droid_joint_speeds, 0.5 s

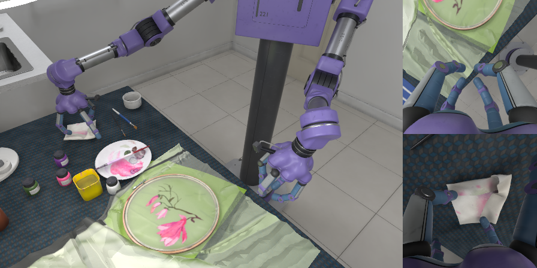R joints 27 47 44 71 -100 19, 508 -759 19, 0 -1 -100, 94 -35 0, 84, tips 0 -52 178, 145 0 158, 0 52 178, -145 0 159. L joints 38 -9 72 59 -133 113, 690 100 144, 6 -29 -96, -56 -80 21, 35, tips 0 27 179, 27 0 179, 0 -27 179, -26 0 179. Camera 1280 70 844, -72 -23 -66, -32 95 1

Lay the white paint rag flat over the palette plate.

[-0.02, 0.00, 0.03, 0.01, -0.01, 0.03, 0.41, 0.000, -0.022, 0.001, 0.000, 0.000, 0.000, 0.000, 0.024, -0.001, 0.000, 0.000, 0.000, 0.00, 0.00, 0.00, 0.00, 0.00, 0.00, 0.82, 0.000, 0.000, 0.000, 0.000, 0.000, 0.000, 0.000, 0.000, 0.000, 0.000, 0.000, 0.000]
